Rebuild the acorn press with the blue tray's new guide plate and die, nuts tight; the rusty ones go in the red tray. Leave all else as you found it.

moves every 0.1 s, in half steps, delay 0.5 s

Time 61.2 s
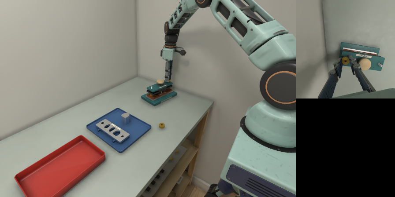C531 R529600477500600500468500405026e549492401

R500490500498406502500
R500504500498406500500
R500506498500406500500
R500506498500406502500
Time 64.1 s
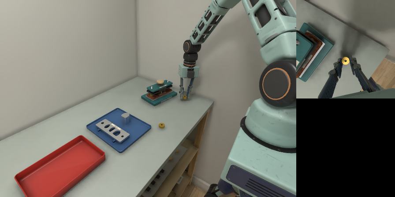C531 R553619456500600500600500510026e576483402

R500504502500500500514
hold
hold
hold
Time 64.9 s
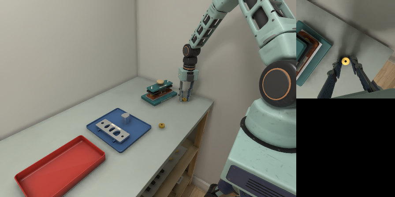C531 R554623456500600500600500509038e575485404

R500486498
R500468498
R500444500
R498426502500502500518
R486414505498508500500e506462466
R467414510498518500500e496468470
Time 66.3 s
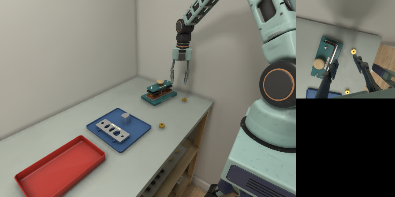C531 R540594460500600500597500476058e570474393

R473532509500518500500
R492530504
R500516502
hold
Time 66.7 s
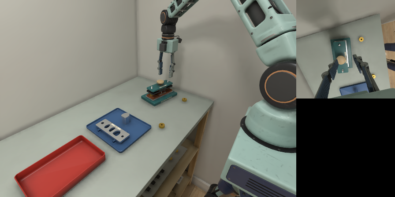C531 R522586465500600500574500433058e558478394

R500500500
hold
hold
hold
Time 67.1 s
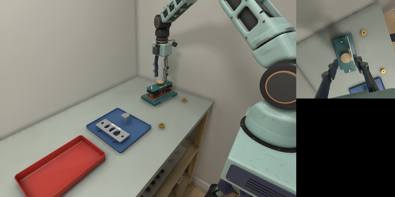C531 R517592466501600499566499425058e552484396

R500510498
R502522498
R502532498
R500534500500498500500
R500530498
R500522500
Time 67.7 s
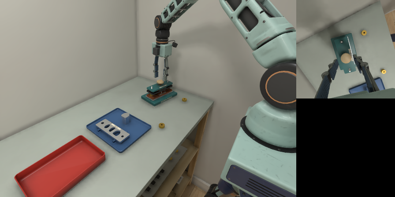C531 R517592466500600500566500425058e552484396

R500512500
hold
hold
R500498500502500500475
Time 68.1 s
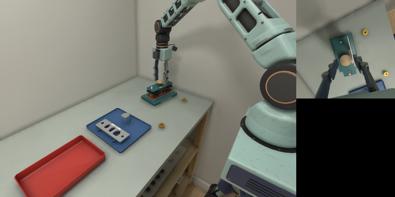C531 R517598466500600500567500425058e552486398

hold
R500500500
hold
hold
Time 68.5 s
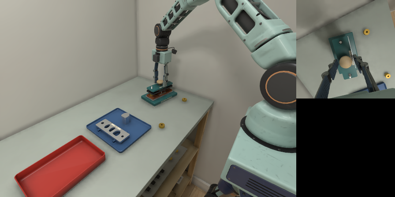C531 R517601466500600500567500426058e551487399

hold
hold
R500500500500500500490
hold
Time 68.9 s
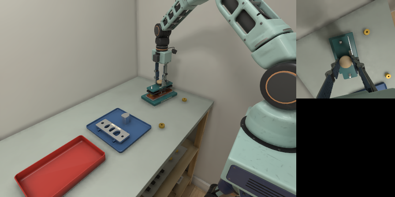C531 R517601466500600501567500426042e551487398

hold
hold
hold
R500484500
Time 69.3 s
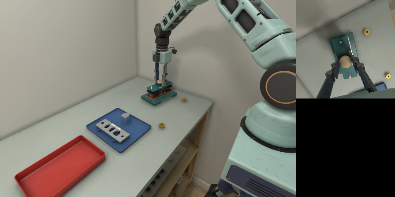C531 R517601466500600501567500426041e551487398

R500466500
R496446498e515478489
R490436491500506500500e511474483
R471448472498530500500
R449472451498554500500
R433498436500568498500
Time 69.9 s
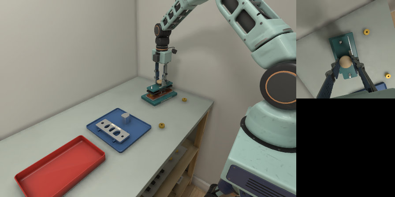C531 R517600466500600500567500426041e551486398

R426516430500574500500
R424522430498576500500
R428524432498576500500
R432532434498578498500
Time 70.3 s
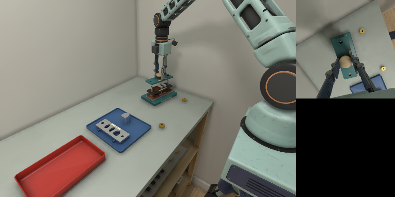C531 R514588463500600500559500420041e552481394

R437544438498574498500
R456566460500546500500
R477586479
R492588492500502500500
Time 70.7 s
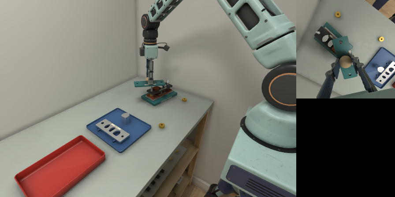C531 R499591449500600499510499400041e541479385

R498574498
R500550500
R502530500
R502516500
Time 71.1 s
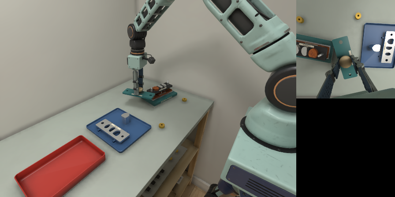C531 R486601436500600498462498408041e530483379

R500512500e504506508
hold
hold
hold
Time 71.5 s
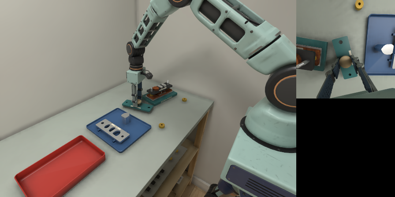C531 R484617435500600498461498408041e525492382

R500504500498502500517
hold
hold
hold
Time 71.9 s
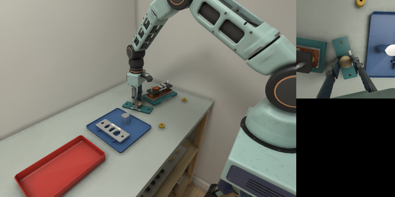C531 R485620435500600499461499408041e525493383

hold
hold
R500486500
R500466500
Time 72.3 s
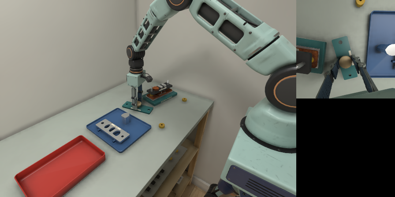C531 R484621435500600498460498408054e525494384

R500442500
R504428500500498500494
R513420513500486500500
R525426525500472500500
